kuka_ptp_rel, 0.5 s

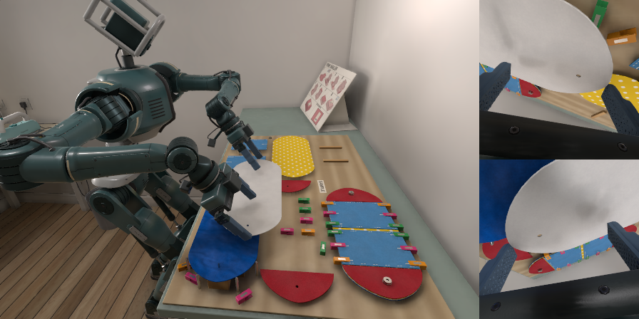R joints 118 89 -121 107 -92 51 22, 485 -434 100, 57 16 -80, 1 98 20, 110. L joints 90 -8 -93 84 -126 80 100, 486 -164 99, 57 -16 -81, -1 98 -20, 110. Torso joints 326. Base. Camera 558 -925 494, -15 88 -45, 99 13 -7

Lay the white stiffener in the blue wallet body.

R: PTP_REL {A1 -0.15, A2 -0.60, A3 -0.12, A4 -0.29, A5 -0.02, A6 -0.16, A7 0.30}
L: PTP_REL {A1 -0.14, A2 0.23, A3 0.00, A4 -0.14, A5 0.05, A6 -0.29, A7 -0.24}
SET_base({forward -72.8, left -65.0, turn_left -0.06})
